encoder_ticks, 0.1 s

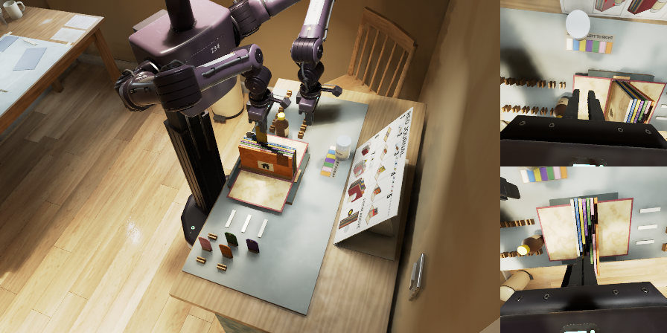R joints 121 5 -104 119 -65 22 3, 308 42 242, 0 0 -100, 37 -93 0, 1. L joints 124 49 -127 128 -68 11 6, 379 201 198, 0 0 -100, 38 -93 0, 14. Torso joints 821. Base. Camera 961 -565 1185, -48 39 -79, 72 69 -10
3428,2109,868,3402,1306,2298,2083,1,3464,2605,598,3508,1270,2169,2119,14,821,0,0,2048

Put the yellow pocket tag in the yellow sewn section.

3423,2115,862,3410,1312,2286,2078,0,3464,2604,599,3508,1270,2169,2120,14,821,0,0,2048
